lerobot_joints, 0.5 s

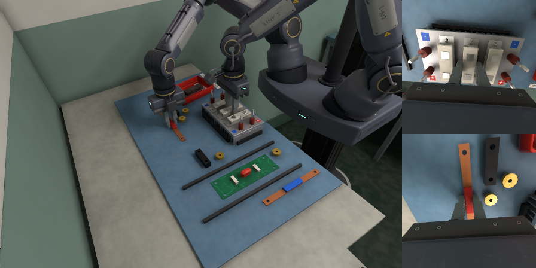R joints 3 55 16 70 -37 64 -63, 592 -158 21, 0 0 -100, -100 2 0, 15. L joints -46 46 -12 95 -9 51 42, 410 -54 66, 0 0 -100, -3 -100 0, 25. Torso joints 453. Base. Camera 804 458 551, -34 -65 -68, -85 52 -6
{"right_j1.pos": 2.8, "right_j2.pos": 55.2, "right_j3.pos": 16.0, "right_j4.pos": 69.8, "right_j5.pos": -37.2, "right_j6.pos": 64.2, "right_j7.pos": -63.1, "right_grip.pos": 14, "left_j1.pos": -46.1, "left_j2.pos": 46.3, "left_j3.pos": -12.0, "left_j4.pos": 95.3, "left_j5.pos": -9.4, "left_j6.pos": 51.2, "left_j7.pos": 42.0, "left_grip.pos": 23, "t1.pos": 453.4, "forward.pos": 0.0, "left.pos": 0.0, "turn_left.pos": 0.0}

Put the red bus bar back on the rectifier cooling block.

{"right_j1.pos": 2.4, "right_j2.pos": 53.7, "right_j3.pos": 16.3, "right_j4.pos": 70.3, "right_j5.pos": -36.7, "right_j6.pos": 65.3, "right_j7.pos": -63.0, "right_grip.pos": 0, "left_j1.pos": -46.3, "left_j2.pos": 46.1, "left_j3.pos": -12.0, "left_j4.pos": 95.2, "left_j5.pos": -9.4, "left_j6.pos": 51.6, "left_j7.pos": 42.1, "left_grip.pos": 36, "t1.pos": 453.6, "forward.pos": 0.0, "left.pos": -0.1, "turn_left.pos": 0.0}
